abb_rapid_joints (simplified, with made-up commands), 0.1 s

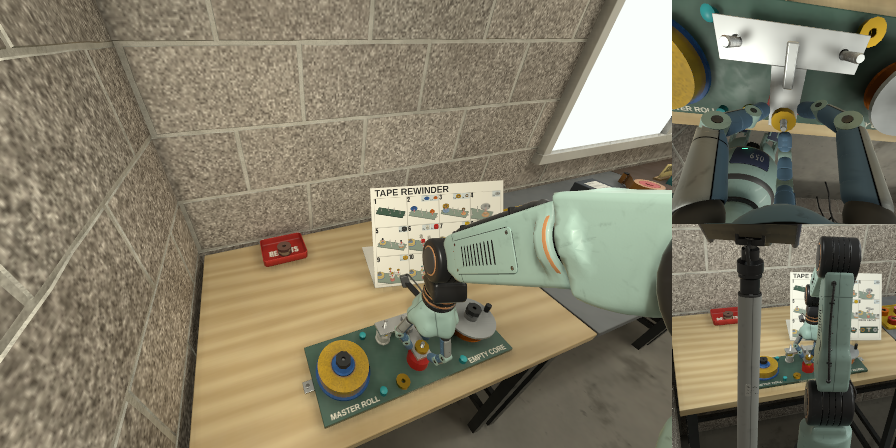R joints 0 5 121 0 44 98, 365 -2 71, -1 0 -100, -14 -99 0, 38, tips 0 -27 147, 23 12 146, -23 15 147. Torso joints 185. Base. Camera 65 205 619, 81 -5 -58, -6 -100 0
MoveAbsJ [0.3,5.3,120.7,0.1,43.7,97.5], v10, fine, tool0;
g_MoveTo 37.7;
Set_thumb [0.0,-27.1,146.8];
Set_index [23.4,12.3,146.4];
Set_middle [-22.7,14.6,146.6];
Set_torso [185.2];
Set_base [0.0,0.0,0.0];

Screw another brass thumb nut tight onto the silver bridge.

MoveAbsJ [0.5,3.9,119.6,0.1,46.2,96.4], v80, fine, tool0;
g_MoveTo 38.4;
Set_thumb [0.0,-27.5,146.7];
Set_index [23.8,12.6,146.5];
Set_middle [-22.8,14.4,146.5];
